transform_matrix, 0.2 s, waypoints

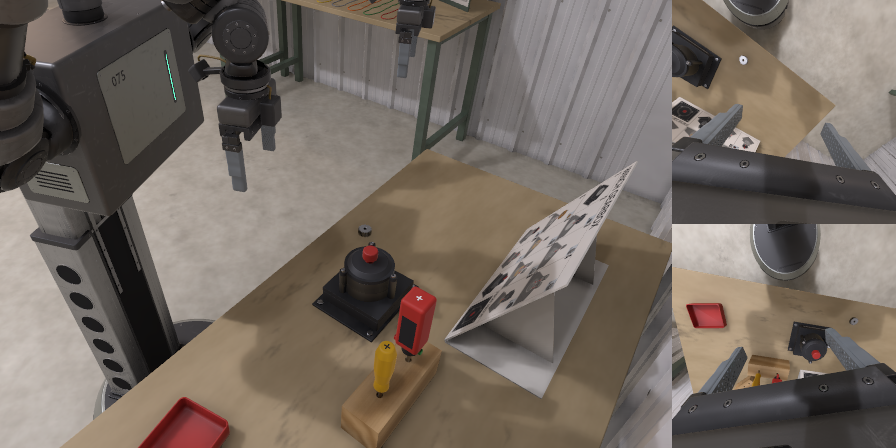R 374 -97 1190, 0 0 -100, 0 100 0, 110. L 547 347 1206, 0 0 -100, 0 100 0, 110. Base. Camera 662 -694 1616, -19 74 -65, 97 26 2
right matrix: -1.000 0.000 0.000 0.374 0.000 1.000 0.000 -0.097 0.000 0.000 -1.000 1.190; gripper: 0.110
left matrix: -1.000 0.000 0.000 0.547 0.000 1.000 0.000 0.347 0.000 0.000 -1.000 1.206; gripper: 0.110
base: 0.000 0.000 0.000

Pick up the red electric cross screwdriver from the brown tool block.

right matrix: -0.999 0.035 0.000 0.377 0.035 0.999 0.000 -0.098 0.000 0.000 -1.000 1.189
left matrix: -1.000 0.000 0.000 0.547 0.000 1.000 0.000 0.347 0.000 0.000 -1.000 1.205
